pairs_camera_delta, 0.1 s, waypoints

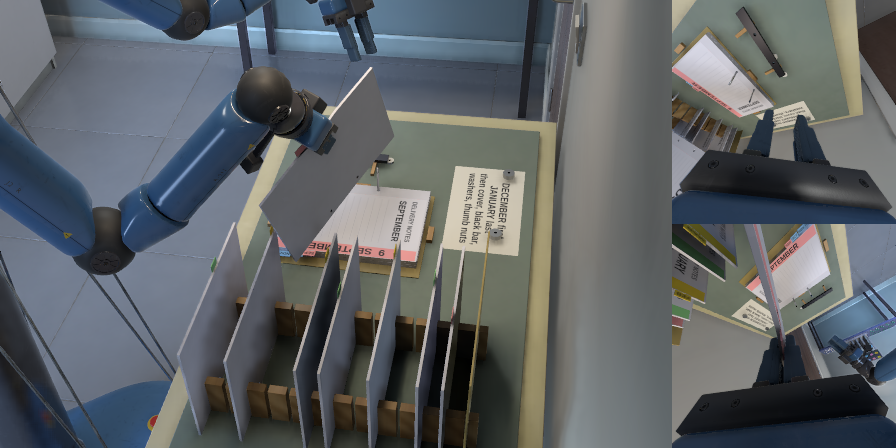R -22 -129 1390, 33 19 93, -79 -49 38, 8. L 53 -347 1800, 34 88 32, 78 -46 43, 30. Base. Camera 1214, -6 -73 -68

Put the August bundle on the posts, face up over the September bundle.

R: position x=+30 y=-69 z=+72 rotation rx=+10.5 ry=+7.5 rz=+22.8 grip=-8 | L: position x=+0 y=-1 z=+0 rotation rx=+0.1 ry=-0.4 rz=-0.1 | base forward=+1 left=-1 turn_left=+0.0
